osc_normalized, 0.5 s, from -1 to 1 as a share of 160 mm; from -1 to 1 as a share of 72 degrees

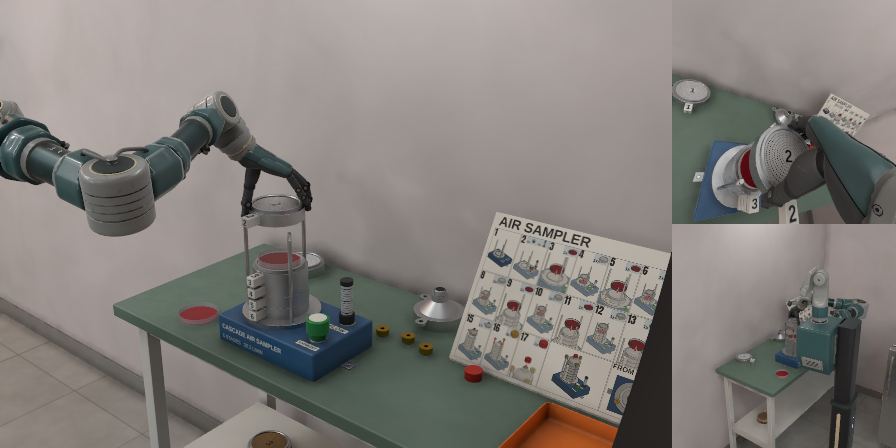R 415 -464 284, 1 -1 -100, 83 -56 2, 96, tips 15 -6 125, 21 113 120, 4 113 123, -12 110 120, -28 103 103. Base. Camera -684 -1332 772, 78 51 -35, 55 -84 -1

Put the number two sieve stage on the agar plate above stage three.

[0.035, -0.016, -0.447, -0.012, 0.014, 0.001, -0.85, 0.000, 0.000, 0.000, 0.000, 0.000, 0.000, 0.000, 0.000, 0.000, 0.000, 0.000, 0.000, 0.000, 0.000, 0.000, 0.000, 0.000, 0.000]
